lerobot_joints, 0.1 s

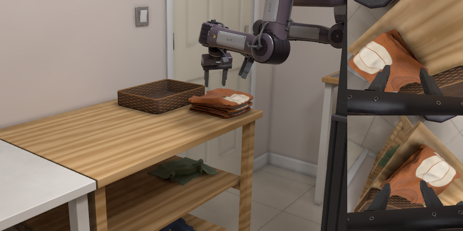R joints -10 -2 4 105 -64 -72 17, 415 -114 967, 25 28 -93, -68 73 4, 58. L joints -4 11 -12 104 -66 -69 41, 412 90 965, 23 -23 -95, 65 76 -3, 58. Torso joints 947. Base. Camera -591 1471 1341, 63 -72 -29, -75 -66 -1
{"right_j1.pos": -9.9, "right_j2.pos": -2.2, "right_j3.pos": 4.0, "right_j4.pos": 105.4, "right_j5.pos": -63.6, "right_j6.pos": -72.0, "right_j7.pos": 17.3, "right_grip.pos": 53, "left_j1.pos": -3.9, "left_j2.pos": 10.6, "left_j3.pos": -11.6, "left_j4.pos": 103.8, "left_j5.pos": -65.8, "left_j6.pos": -68.5, "left_j7.pos": 40.8, "left_grip.pos": 53, "t1.pos": 947.5, "forward.pos": 0.0, "left.pos": 0.0, "turn_left.pos": 0.0}

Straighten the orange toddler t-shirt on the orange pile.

{"right_j1.pos": -6.8, "right_j2.pos": -6.1, "right_j3.pos": 8.5, "right_j4.pos": 100.6, "right_j5.pos": -63.7, "right_j6.pos": -72.3, "right_j7.pos": 20.0, "right_grip.pos": 53, "left_j1.pos": -2.2, "left_j2.pos": 7.5, "left_j3.pos": -7.9, "left_j4.pos": 99.3, "left_j5.pos": -65.9, "left_j6.pos": -67.0, "left_j7.pos": 43.3, "left_grip.pos": 53, "t1.pos": 947.5, "forward.pos": 0.0, "left.pos": 0.1, "turn_left.pos": 0.0}
